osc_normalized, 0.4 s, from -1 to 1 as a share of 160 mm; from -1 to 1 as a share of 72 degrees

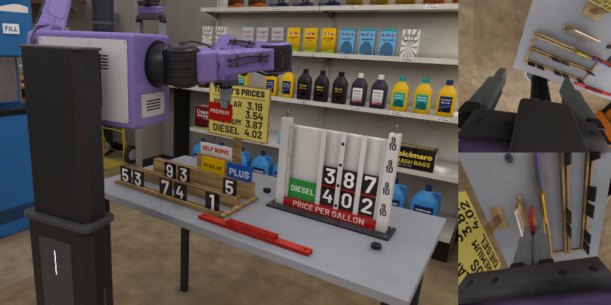R 515 -165 333, 1 0 -100, -98 17 -1, 5. L 530 180 563, 0 0 -100, 0 -100 0, 94. Base. Camera -872 -810 558, 88 39 -26, 42 -91 4

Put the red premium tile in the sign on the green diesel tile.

[-0.078, -0.525, 0.249, 0.000, 0.000, 0.000, 0.88, 0.000, 0.000, 0.000, 0.000, 0.000, 0.000, -1.00, 0.000, 0.000, 0.000]
